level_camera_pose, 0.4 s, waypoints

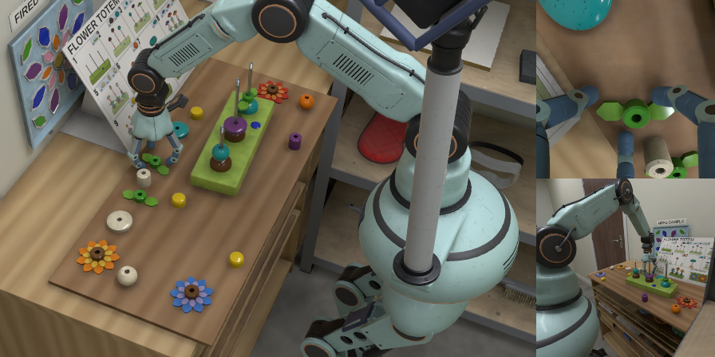R -158 1346 1261, 1 100 0, 27 0 -96, 58, tips 0 -38 147, 31 18 147, -31 18 147. Base. Camera 1378, 6 74 67, 100 -8 0
R460837565501600500527500404058t500500500i500500500m500500500 B500500500

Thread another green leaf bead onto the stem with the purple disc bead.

R460837565501600500527500404041t500494500i486492502m515491501
